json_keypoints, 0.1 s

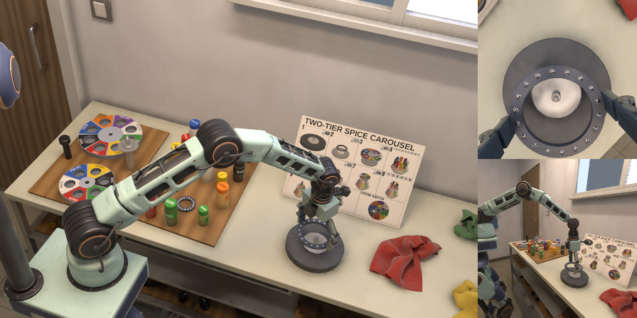R 459 -495 98, 8 -6 -99, -56 -83 1, 117. Base. Camera -556 -506 1302, 70 19 -68, 32 -94 6
{"arm": {"points": [449.6, -487.3, 217.9, 497.2, -437.7, 97.9, 420.9, -551.7, 99.0]}, "base": [0.0, 0.0, 0.000]}

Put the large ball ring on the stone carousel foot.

{"arm": {"points": [452.5, -489.0, 217.8, 498.3, -441.8, 97.9, 425.3, -550.9, 98.9]}, "base": [-0.2, -0.2, 0.000]}
